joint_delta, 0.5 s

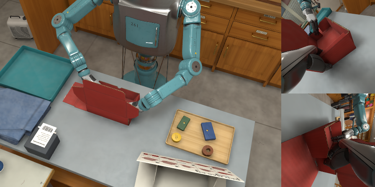R joints 56 45 -63 99 68 -39 -60, 559 -140 48, 59 2 -81, -2 100 1, 0, tips 13 40 123, 19 53 126, 4 51 124. L joints 61 19 -50 64 74 -73 -59, 574 100 22, 7 7 -100, -8 100 6, 29, tips 15 -49 123, 22 -91 127, 5 -95 125. Torso joints 282. Base. Camera 1305 332 1337, -55 -15 -82, -31 95 3

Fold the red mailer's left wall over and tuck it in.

R497495494489505499492501t503526488i500478489m500496499 L500502503498504498498484t504485492i497511500m500508500 B500500500
